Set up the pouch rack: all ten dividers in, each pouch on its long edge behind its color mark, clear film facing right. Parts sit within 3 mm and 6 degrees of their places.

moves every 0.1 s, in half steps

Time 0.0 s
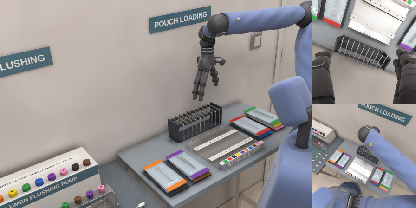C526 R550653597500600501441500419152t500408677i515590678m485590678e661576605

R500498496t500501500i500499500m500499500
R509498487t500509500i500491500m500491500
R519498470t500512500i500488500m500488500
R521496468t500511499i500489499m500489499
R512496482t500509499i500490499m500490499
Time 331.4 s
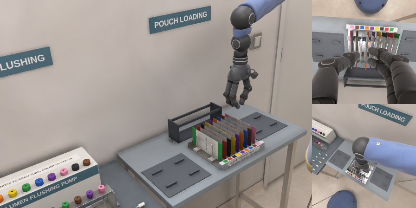C526 R578655563500600499417500444019t500479677i515520678m485520678e658536626

done
